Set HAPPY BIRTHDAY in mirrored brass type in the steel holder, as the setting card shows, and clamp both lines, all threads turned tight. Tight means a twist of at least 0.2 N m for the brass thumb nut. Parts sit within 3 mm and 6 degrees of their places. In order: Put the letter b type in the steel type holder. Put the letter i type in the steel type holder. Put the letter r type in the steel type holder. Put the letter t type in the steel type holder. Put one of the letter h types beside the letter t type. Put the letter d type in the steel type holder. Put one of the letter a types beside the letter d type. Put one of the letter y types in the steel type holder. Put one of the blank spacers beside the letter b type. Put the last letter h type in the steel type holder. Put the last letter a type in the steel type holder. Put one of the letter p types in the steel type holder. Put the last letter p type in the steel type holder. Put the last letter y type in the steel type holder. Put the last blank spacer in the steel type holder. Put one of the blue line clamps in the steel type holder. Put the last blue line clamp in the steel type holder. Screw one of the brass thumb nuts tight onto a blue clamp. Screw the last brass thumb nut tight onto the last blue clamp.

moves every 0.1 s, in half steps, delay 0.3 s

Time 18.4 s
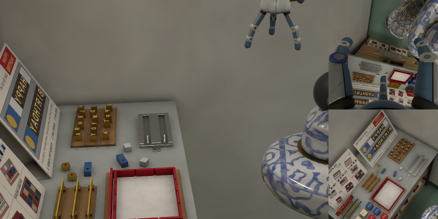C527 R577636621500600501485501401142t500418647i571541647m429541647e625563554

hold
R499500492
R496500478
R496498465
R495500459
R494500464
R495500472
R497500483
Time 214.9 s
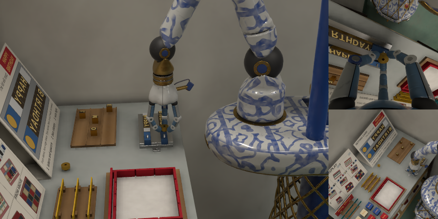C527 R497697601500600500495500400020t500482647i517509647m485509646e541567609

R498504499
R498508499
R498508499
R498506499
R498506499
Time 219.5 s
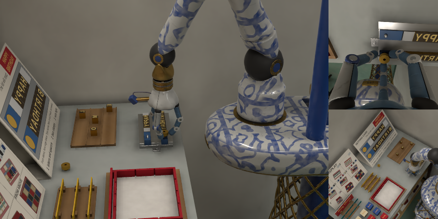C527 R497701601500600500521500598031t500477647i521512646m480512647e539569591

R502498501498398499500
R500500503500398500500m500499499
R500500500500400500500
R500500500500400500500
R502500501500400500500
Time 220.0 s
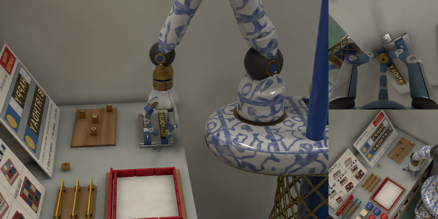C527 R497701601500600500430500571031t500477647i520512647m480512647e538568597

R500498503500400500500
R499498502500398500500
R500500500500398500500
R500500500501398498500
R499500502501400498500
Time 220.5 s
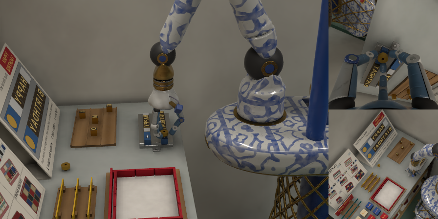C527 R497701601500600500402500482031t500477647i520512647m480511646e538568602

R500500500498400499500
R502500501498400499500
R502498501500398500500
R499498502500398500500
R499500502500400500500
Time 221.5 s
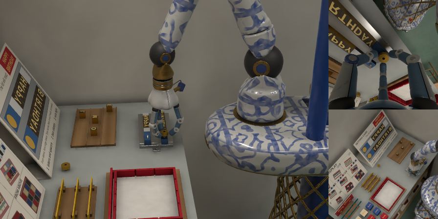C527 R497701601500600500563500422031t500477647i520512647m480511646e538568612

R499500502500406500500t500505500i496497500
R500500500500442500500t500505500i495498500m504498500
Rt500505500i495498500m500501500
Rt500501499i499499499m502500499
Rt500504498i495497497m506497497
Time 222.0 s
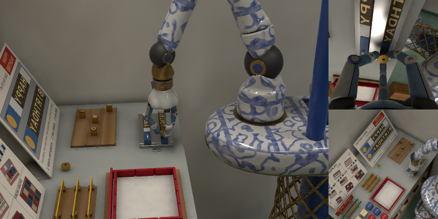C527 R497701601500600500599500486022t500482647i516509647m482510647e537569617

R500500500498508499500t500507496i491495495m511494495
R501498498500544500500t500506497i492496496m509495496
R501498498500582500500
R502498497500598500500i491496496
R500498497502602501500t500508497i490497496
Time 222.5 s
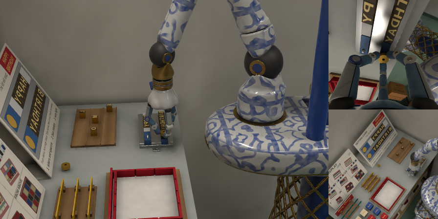C527 R497701601500600500593500463020t500483646i516508646m483510646e537569616

R500498497500602503500t500509496i488497495m509494496
R500498497499602502500m509493495
R500498497500602500500
R500498497500602500500
R498498496499600502500
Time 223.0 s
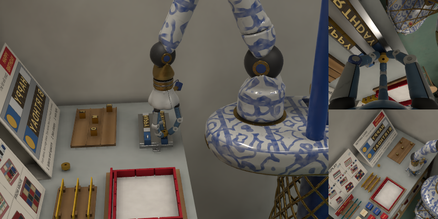C527 R497701601500600500521500402020t500483646i516507646m484509646e538568611

R497498498500602500500
R497498498500602500500
R497498498502602501500
R498498499502602501500
R498498499499600502500
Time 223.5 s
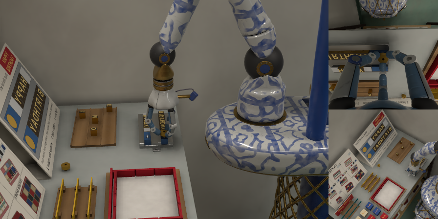C527 R497701601500600500430500428020t500482646i515507646m483508646e538568606

R498498499499602502500
R498498499500602500500
R498498499500600500500
R498498499500602500500
R498498499500602500500
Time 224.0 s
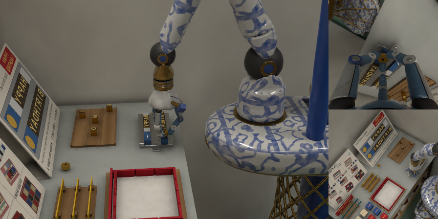C527 R497701601500600500400500509020t500483646i515508646m483509646e538568601

R498498499502600501500
R501498498502600501500
R501498498500602500500
R501498498500602500500
R501498498500600500500
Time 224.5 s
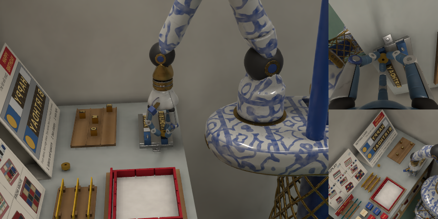C527 R497701601500600500461500592019t500484646i514509646m482510646e538568596

R501498498500600500500
R501498498500602500500i489494495m511492495e504504471
R502498497500602500500
R502498497500600500500t500505498i491495496m508493496
R502498497498600499500t500502499i496499498m502497498
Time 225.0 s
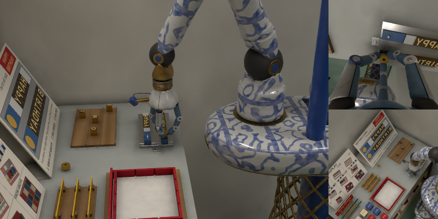C527 R497701601500600500555500584020t500485646i516509647m483511646e538569590

R502498497498588499500t500499500i499501500m498500500
R502498497500514500500t500499500i499502499m497500500
R502500497500436500500t500498500i499502499m497501500
R503500500500404500500t500498500i499501499m497502500
R500500500500398500500t500497500i500501499m497502500
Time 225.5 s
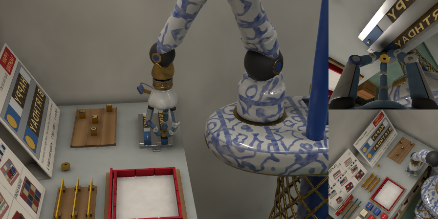C527 R497701601500600500592500539024t500483646i520510648m483511646e539570585

R500500500500398500500m499500500
R500500500500398500500
R502500501500398500500t500499500i501500500
R500498503500400500500t500498500
R499498502500400500500t500498500
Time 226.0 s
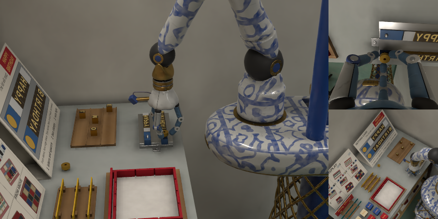C527 R497701600500600500521500598029t500480646i519512647m480512646e539569591

R500500500500400500500t500498500
R500500500500398500500i500499500
R500500500500398500500
R502500501500398500500
R502500501500400500500
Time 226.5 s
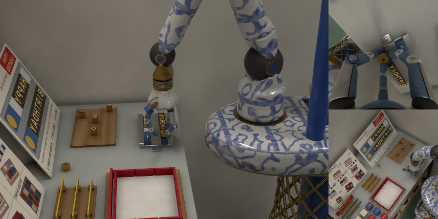C527 R497701601500600500430500572030t500477646i520512647m480512646e539568597

R499498502498400499500
R499498502498398499500
R500500500500398500500
R500500500500400500500
R500500500500400500500
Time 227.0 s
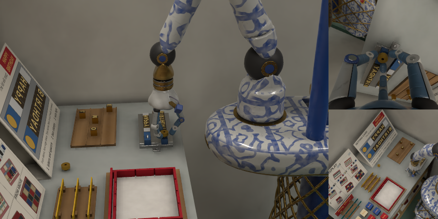C527 R497701601500600500402500481030t500477646i520511647m480512646e538568602

R500500503500400500500
R502500501501398498500
R500500500501398498500
R500500500500400500500
R500500500500400500500
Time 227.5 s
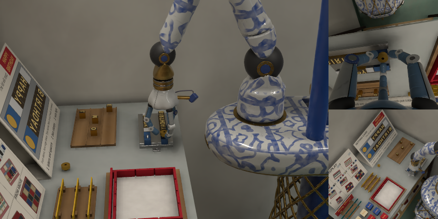C527 R497701601500600500461500408030t500477646i520511647m480512646e538568607

R500500500500398500500
R499500502500400500500
R500500503500400500500
R500500500501398498500t500502500i497499500m502499500
R500500500501398498500t500504500i496498500m504498500
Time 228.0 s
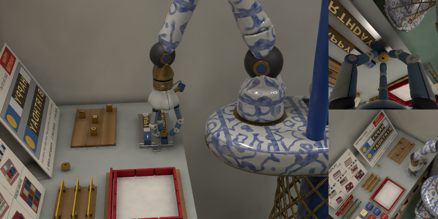C527 R497701601500600500555500416030t500477646i520511647m480512646e538568612

R500500500498406499500t500504500i496498500
R502500501498442499500t500504500i495497500m504498500
Rt500499500i495497500m504498500
Rt500501500i499499500m501500500
Rt500504498i495497497m505498498
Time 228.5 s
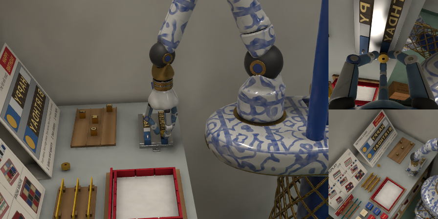C527 R497701601500600500599500485023t500481647i516510647m483510647e537569617

R500500500500508500500t500508497i492495495m507496496
R500500500500544500500t500507497m508496496
R498500499500582503500
R498498499502598501500i492497496
R498498499500602500500t500507497i489496495m507494496
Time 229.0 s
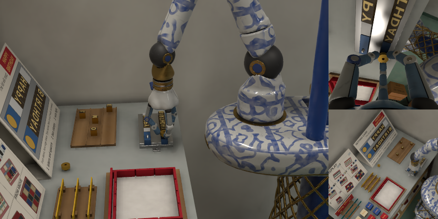C527 R497701601500600500596500471020t500481646i516508647m484509646e537569616

R500498497499602502500i488496495m508493496
R501498498499600502500t500508497i487496494m508493495
R498498499500600500500
R498498499500602500500
R500498497500602500500
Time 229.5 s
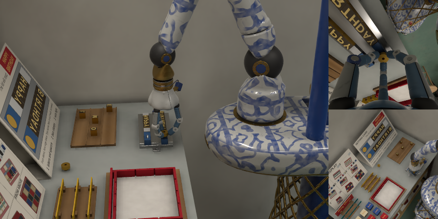C527 R497701601500600500521500402020t500481646i516508646m485509646e538568611

R500498497500602500500
R498498499500602500500
R498498499500600500500
R498498499502600501500
R498498499502600501500t500509496i489497495
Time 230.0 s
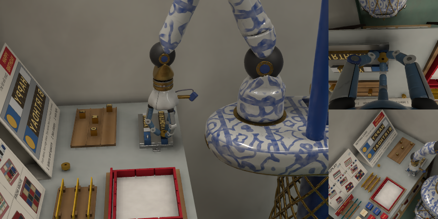C527 R497701601500600500437500422020t500481647i515508646m484508646e538568606

R500498497499602502500
R498498499499602502500
R498498499500602500500
R498498499500602500500
R500498497500600500500
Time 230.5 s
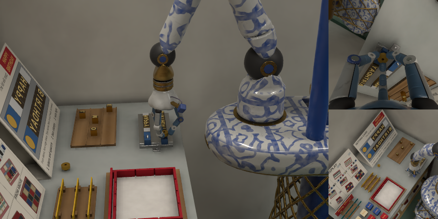C527 R497701601500600500400500508020t500482646i514508646m483509646e538568601

R500498497500600500500i491496496m511493495
R501498498500602500500
R501498498500602500500
R501498498500600500500
R501498498500600500500
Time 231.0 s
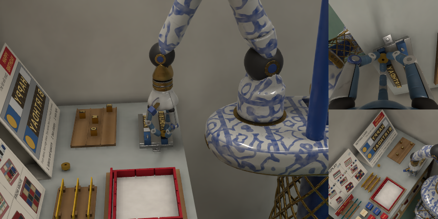C527 R497701601500600500461500592020t500483646i514509646m483510647e538568596

R501498498500602500500e501502471
R502498497500602500500t500505498i489495495m511490494
R501498496500600500500
R501498496500600500500t500504498i491496495m508492495
R502498494500602500500t500501500i497499499m502497499
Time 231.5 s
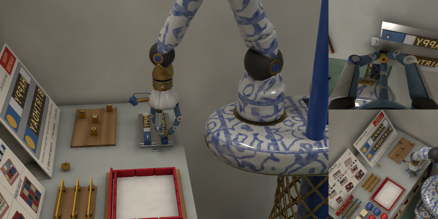C527 R497701601500600500555500584020t500484645i515509647m484511646e538569589

R502500494498586499500t500499500i499500500m499500500
R502500497500514497500t500498500i499501499m498501500
R501500498501438498500t500498500i498501499m497502501
R503500500500404500500t500497500i499501499m497502500
R503500500500396500500t500497500i500500499m497501500
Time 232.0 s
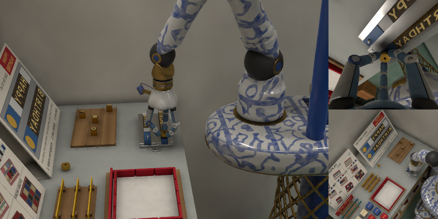C527 R497701601500600500592500539023t500483646i520510648m484511646e538570584

R500500500500396500500
R500500500500398500500i500499499m499500500
R500500503500400500500
R500500503500400500500t500499500i501500500
R500498500500400500500t500498501m500499500
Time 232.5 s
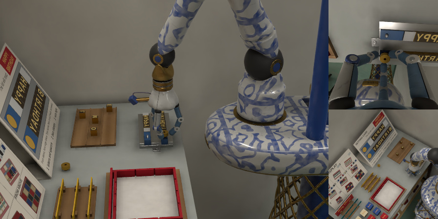C527 R497701600500600501511499599028t500479646i519512647m480513646e538569591

R500498500498400499500
R500500500498398499500t500498501m499499500
R499500502500398500500
R502500501500400500500
R502500501500400500500
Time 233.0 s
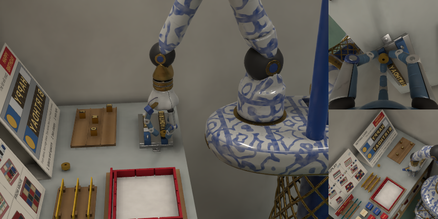C527 R497701601500600500423500564030t500477647i520512647m479512647e538568597

R499500502500398500500
R500500500500398500500
R500498500500400500500
R500498500500400500500
R500500500500398497500
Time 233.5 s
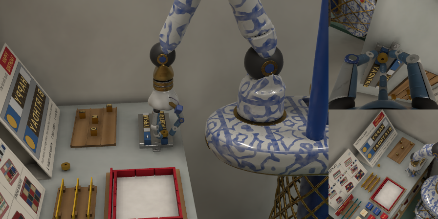C527 R497701601500600500402500481031t500477647i520512647m479512646e538568602

R499500502501400498500
R499500502500400500500
R502500501500398500500
R500500500500398500500
R500500500501400498500
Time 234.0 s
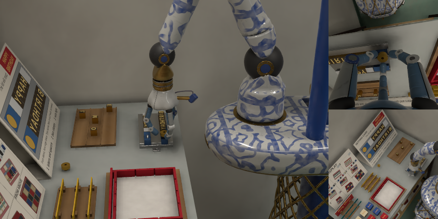C527 R497701601500600500470500404031t500477647i520512647m479512646e537568607

R502500501501400498500
R502500501498400499500
R500500500498400499500
R499500502500398500500t500503500i497498500m502499500
R500500500500398500500t500505500i495497500m504498500
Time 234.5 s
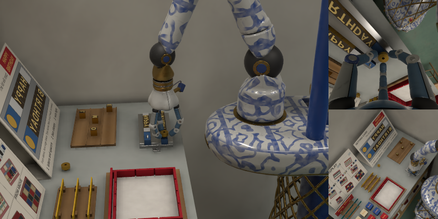C527 R497701601500600500555500416031t500477647i520512647m479512646e537568612

R500500500500408500500t500506500m504498500
R500500500500444500500t500505500i498498500m504498500
R500500500500480500500t500500499i500500499m504498500
Rt500502499i497498499m501499500
Rt500506498i493495497m505497498
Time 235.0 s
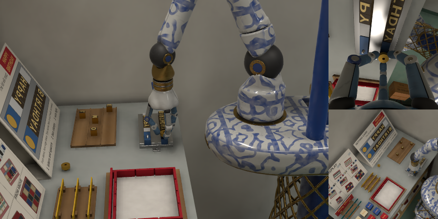C527 R497701601500600500599500485023t500481647i517510647m483510647e537569618

R500500500500508500500t500508497i490494495m507496496
R500500500500544500500
R500500500500584500500t500507497m507496496
R500498500500600500500i490494495m507496496
R500498500500602500500t500508497i489494495m509496496
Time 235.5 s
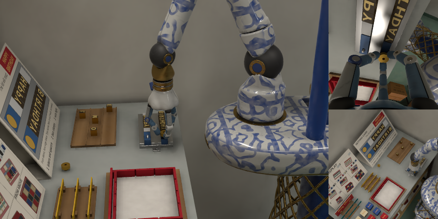C527 R497701601500600500593500463020t500482647i516509647m484509646e537569617

R501498498500600500500t500509496i488493494m510495495
R501498498502600501500t500510496
R501498498502602501500
R501498498500602500500
R500498497499600502500
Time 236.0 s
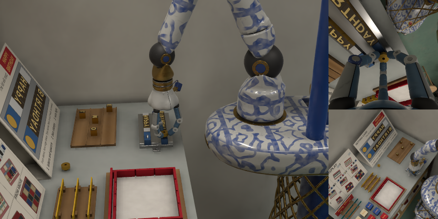C527 R497701601500600500531500405020t500482647i516509647m485509646e537568611

R500498497499600502500
R500498497500602500500
R500498497500602500500
R500498497500600500500
R498498496500602500500
